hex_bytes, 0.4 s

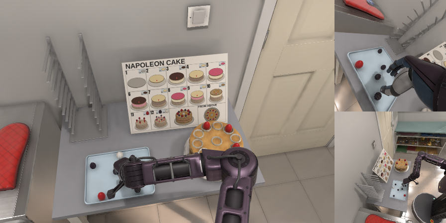R -150 814 404, 0 100 0, -53 0 85, 35, tips 13 15 105, 20 63 105, 5 64 106, -8 34 55, -18 32 50. Base. Camera 1721, -1 76 65, 100 1 0

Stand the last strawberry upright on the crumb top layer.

B7592395B8008008008FE800800800800800800800800800800800800800800800800800800
